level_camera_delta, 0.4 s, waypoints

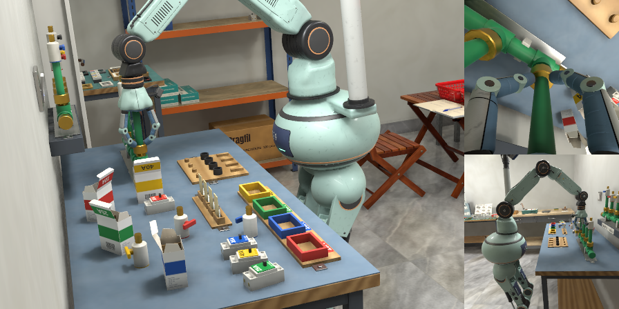R -290 457 1618, -1 100 -1, 34 0 -94, 25, tips 0 -19 144, 18 10 145, -18 11 145. Base. Camera 574, -2 30 95, 100 8 0

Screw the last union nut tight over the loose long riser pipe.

R500505501499599500485t500504499i491495497m511493495 B500500500
